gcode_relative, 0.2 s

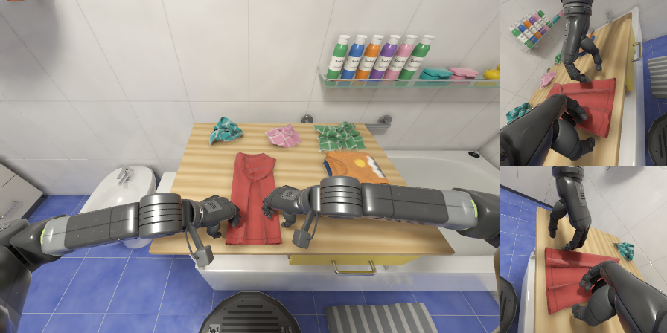R 339 -76 886, 1 0 -100, 64 77 0, 34, tips 15 22 125, 21 71 126, 4 71 126, -13 71 122, -28 74 109. L 315 69 878, 1 -2 -100, -68 74 -2, 34, tips 15 -22 124, 21 -71 125, 4 -71 125, -12 -72 122, -27 -73 109. Base. Head 0 45. Camera 95 0 1374, 67 0 -74, 0 -100 0

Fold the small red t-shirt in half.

T1 G91 G1 X-20.2 Y-0.2 Z-12.5 A0.1 B-0.3 C-2.7 S33.7
T2 G91 G1 X-6.4 Y-4.5 Z-7.8 A0.3 B0.3 C2.0 S33.8
